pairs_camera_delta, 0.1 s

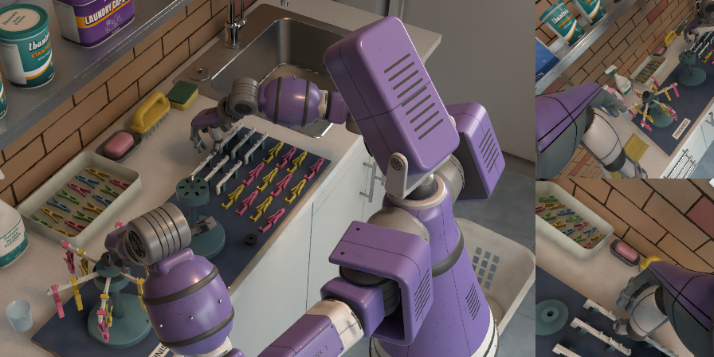R -153 -76 2099, 0 74 68, -87 -34 36, 18, tips 15 30 124, 24 63 125, 6 63 125, -10 40 66. L -205 156 1339, -1 73 68, 62 54 -57, 90, tips 15 6 124, 23 -99 125, 6 -99 125, -10 -40 66. Base. Camera 1477, 1 -73 -68

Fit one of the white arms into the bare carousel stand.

R: position x=-22 y=+6 z=+11 rotation rx=+0.3 ry=+0.1 rz=+0.6 grip=-1 thumb thumb_x=+0 thumb_y=+0 thumb_z=+0 middle middle_x=+0 middle_y=-1 middle_z=+0 ring ring_x=+0 ring_y=+0 ring_z=-1 | L: position x=+0 y=+0 z=+0 rotation rx=+0.1 ry=+0.0 rz=+0.0 grip=+1 thumb thumb_x=+0 thumb_y=+0 thumb_z=+0 index index_x=+0 index_y=+0 index_z=+0 middle middle_x=+0 middle_y=+0 middle_z=+1 ring ring_x=+0 ring_y=+0 ring_z=+0 | base forward=+0 left=+0 turn_left=+0.0
